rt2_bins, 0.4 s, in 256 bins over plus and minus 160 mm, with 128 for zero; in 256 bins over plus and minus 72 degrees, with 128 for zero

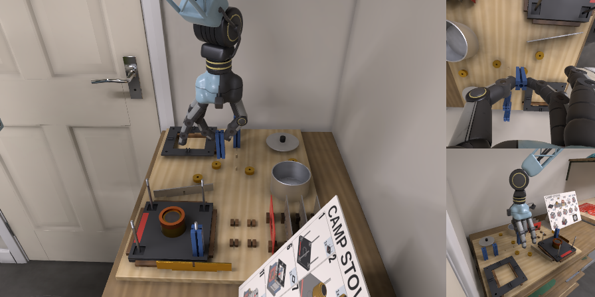R 683 261 152, -1 0 -100, -99 12 1, 15, tips 0 -20 175, 30 95 176, 0 19 177, -30 96 176. Base. Camera 646 -483 634, 5 81 -58, 100 -7 -2

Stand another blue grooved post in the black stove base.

0 84 69 146 128 128 128 254 128 128 128 128 128 128 128 128 128 128 128 128 128 128 128
